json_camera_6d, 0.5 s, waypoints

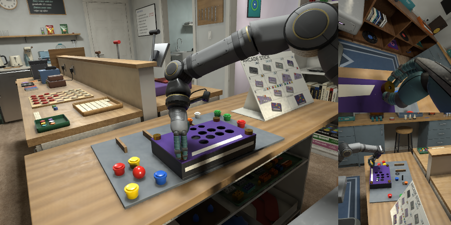R 35 104 560, 7 95 32, -16 32 -93, 19, tips 13 23 104, 20 55 105, 5 55 105. Base. Camera 358, -6 -95 -31
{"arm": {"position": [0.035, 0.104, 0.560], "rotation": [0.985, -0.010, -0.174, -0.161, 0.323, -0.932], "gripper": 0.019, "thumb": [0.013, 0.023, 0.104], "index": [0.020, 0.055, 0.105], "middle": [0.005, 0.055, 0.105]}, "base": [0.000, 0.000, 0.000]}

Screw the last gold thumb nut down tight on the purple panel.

{"arm": {"position": [0.035, 0.103, 0.561], "rotation": [0.492, 0.250, -0.834, -0.869, 0.209, -0.449], "gripper": 0.004, "thumb": [0.013, 0.030, 0.102], "index": [0.019, 0.049, 0.104], "middle": [0.006, 0.052, 0.104]}, "base": [-0.001, -0.001, 0.000]}
